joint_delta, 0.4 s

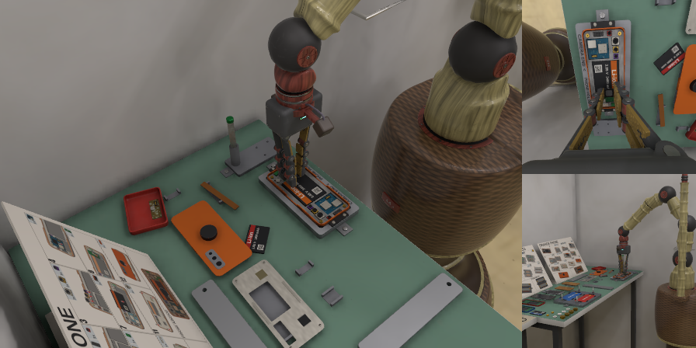R joints 4 -6 32 106 1 47 80, 479 -25 900, 0 1 -100, 99 10 0, 20. Torso joints 94. Base. Camera 843 512 1567, -33 -61 -72, -86 51 -4

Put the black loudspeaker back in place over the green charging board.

R525509501493497496471497 B500500500
